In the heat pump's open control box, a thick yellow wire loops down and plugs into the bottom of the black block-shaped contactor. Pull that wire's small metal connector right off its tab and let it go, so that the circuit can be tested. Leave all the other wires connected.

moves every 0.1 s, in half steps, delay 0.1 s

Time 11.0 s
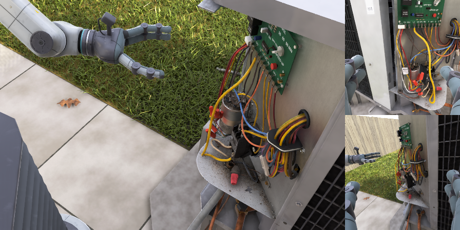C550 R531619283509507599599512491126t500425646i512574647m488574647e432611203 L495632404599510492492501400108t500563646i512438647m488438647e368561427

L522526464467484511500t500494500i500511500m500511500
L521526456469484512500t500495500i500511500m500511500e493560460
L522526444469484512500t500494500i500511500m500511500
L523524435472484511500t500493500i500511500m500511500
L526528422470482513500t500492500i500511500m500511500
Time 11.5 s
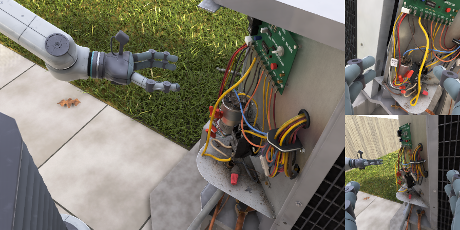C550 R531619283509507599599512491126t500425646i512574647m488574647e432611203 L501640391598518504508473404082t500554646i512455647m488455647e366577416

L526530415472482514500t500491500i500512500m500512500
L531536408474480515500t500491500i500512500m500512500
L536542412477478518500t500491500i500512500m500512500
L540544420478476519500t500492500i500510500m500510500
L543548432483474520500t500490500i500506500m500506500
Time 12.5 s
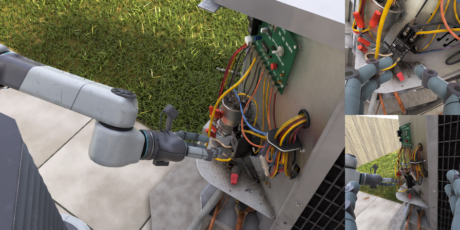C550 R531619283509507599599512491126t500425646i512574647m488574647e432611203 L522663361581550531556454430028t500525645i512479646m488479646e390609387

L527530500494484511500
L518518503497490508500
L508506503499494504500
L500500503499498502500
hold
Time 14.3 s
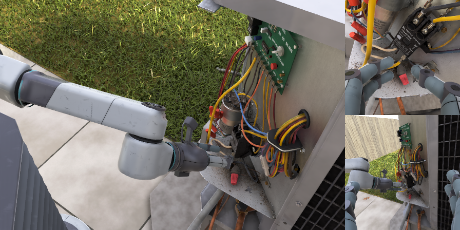C550 R531619283509507599599512491126t500425646i512574647m488574647e432611203 L529673362573557538566457439024t500521645i512480646m488480646e401614377

L520522510t500495500i500505500m500505500
L515514506t500495500i500505500m500505500
L510508507t500495500i500505500m500505500
Lt500495500i500505500m500504500
L503500502t500495500i500505500m500505500
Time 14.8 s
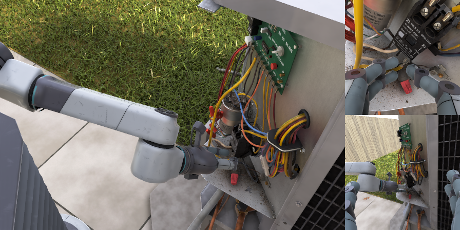C550 R531619283509507599599512491126t500425646i512574647m488574647e432611203 L533679364572557539567457439010t500513645i512487647m488486646e406615376

L504498501t500495500i500505500m500505500
Lt500500499i500505500m500505500
L505498504t500501500i500505500m500501500
L505498504t500499500i500501500m500503499
L506498502t500481491i500513493m500516493
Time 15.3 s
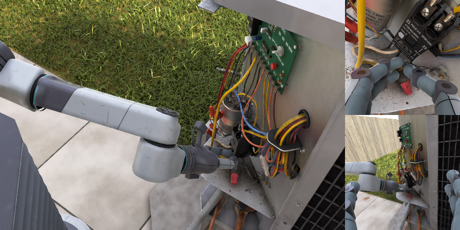C550 R531619283509507599599512491126t500425646i512574647m488574647e432611203 L534679365572557539567457439003t500511646i512493647m488488647e407615376

L506496502t500465477i500526484m500528485
Lt500458464i500534476m500537476
Lt500462467m500529481
Lt500465470m500522485
L498494506m500517488
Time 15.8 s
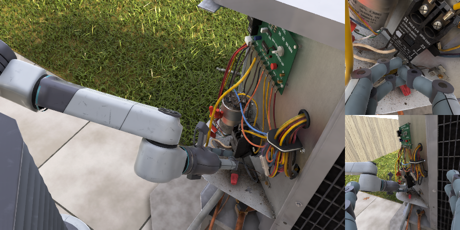C550 R532619283509507599599512491126t500425646i512574647m488574647e432611203 L535679364573558538566456439000t500500641i512491647m488506639e408615376

Lt500472476i500537475m500514490
hold
hold
hold
hold
hold
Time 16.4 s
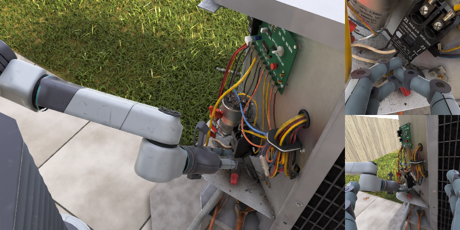C550 R531619283508507599599512491126t500425646i512574647m488574647e432611203 L535679364572558538566456439000t500496638i512492647m488508637e408615376

L498494506
L499498502500500500500
hold
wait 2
L500498500500500500500
hold
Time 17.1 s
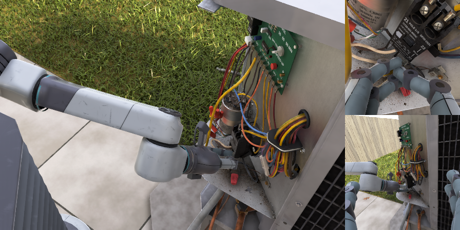C550 R531619283509507599599512491126t500425646i512574647m488574647e432611203 L535679364572558538567456440000t500495638i512492647m488508637e408615376

hold
hold
Lt500474477i500536476m500513491
Lt500486489i500525485m500503498
Lt500508502i500504496m500485506
Lt500524507i500490500m500473509
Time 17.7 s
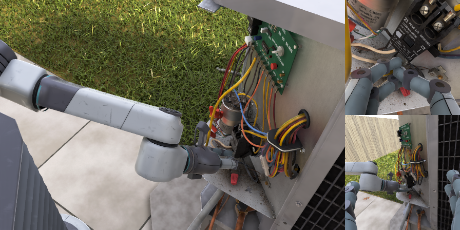C550 R531619283509507599599512491126t500425646i512574647m488574647e432611203 L535679364572558538567456440000t500496638i512492647m488507638e408615376

Lt500527508i500487500m500475508
L500496500t500530508i500487501m500476508
Lt500520505i500494500
Lt500504500i500499500m500491502
Lt500497500m500492502
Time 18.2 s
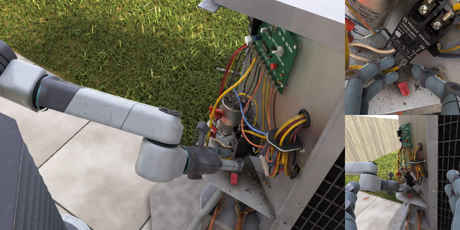C550 R531619283509507599599512491126t500425646i512574647m488574647e432611203 L535679364572558538566456440026t500526646i512479647m488485645e408615376

L494492505503498500500t500496499m500491502
L490486507
L489484504m500492502
L489486504t500499500m500492501
L492490504
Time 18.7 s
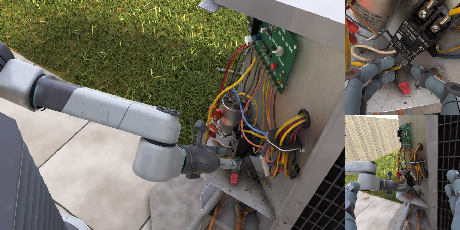C550 R531619283509507599599512491126t500425646i512574647m488574647e432611203 L534678364572557538567456440024t500522645i512480647m488481646e406615376

hold
L497498500502500501500m500500501
Lm500504500
Lm500505499
Lm500505499
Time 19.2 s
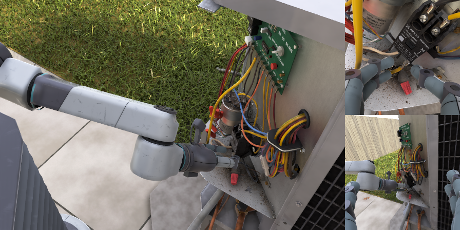C550 R531619283509507599599512491126t500425646i512574647m488574647e432611203 L533677365572558539567457440026t500521645i512480647m488477647e405615377

hold
L501496498m500501500
hold
hold
hold
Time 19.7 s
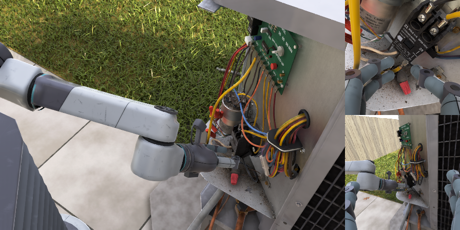C550 R531619283509507599599512491126t500425646i512574647m488574647e432611203 L533677365572557539567457440024t500521645i512480647m488480647e406615376

L500498500
L500502500t500495500i500505500m500505500
L501506498498502499500
L503506500t500495500i500505500m500505500
L504506501t500495500i500505500m500505500
Lt500495500i500505500m500506500
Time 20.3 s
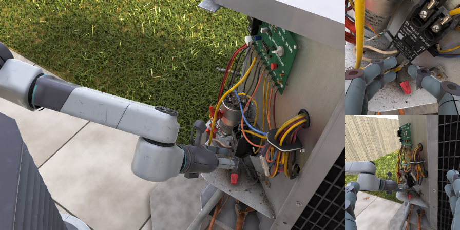C550 R531619283509507599599512491126t500425646i512574647m488574647e432611203 L534678365572557538567457439014t500516645i512485647m488484647e406615376

L503502500t500495500i500505500
L503500500t500495500i500505500m500506500
L504500501t500495500i500505500m500501499
L504500501t500501500i500505500m500501499
L506500502i500505500
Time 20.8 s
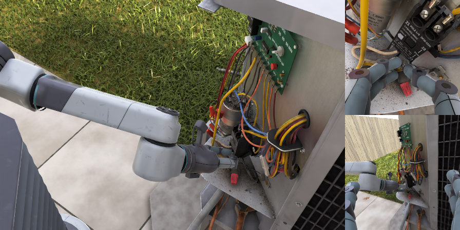C550 R531619283509507599599512491126t500425646i512574647m488574647e432611203 L534678365572557538567457439004t500510646i512491647m488485647e407615376

Lt500490496i500507497m500509497
L506500502t500472484i500520489m500523490
Lt500460470i500531479m500534481
Lt500460466i500534476m500537478
L503496502
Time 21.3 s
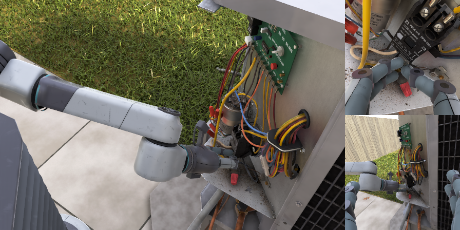C550 R531619283509507599599512491126t500425646i512574647m488574647e432611203 L535679365572558538567457439000t500505644i512493647m488488646e407615376

L498496506501500498500t500466471m500520487
R497496500 L496496505i500537475m500517489
hold
hold
hold
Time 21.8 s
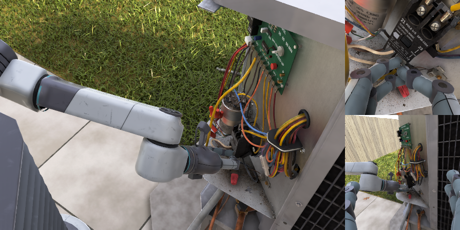C550 R531619283508507599599512491126t500425646i512574647m488574647e432611203 L536679364573557537566456439000t500501641i512491647m488504639e408615376

L495496506
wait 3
L494500505
L492506504
L489512504
R499498502 L486518502
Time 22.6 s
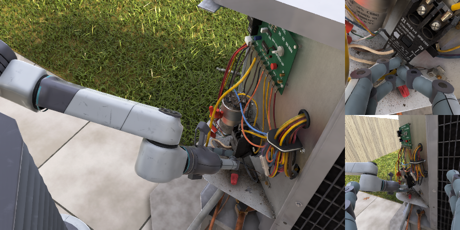C550 R531619283509507599599512491126t500425646i512574647m488574647e432611203 L536679364573557537565456439000t500501641i512491647m488504639e408615376

L484524501
L483528502t500468473
L484530498t500473477i500535476
L482534497
R500498503
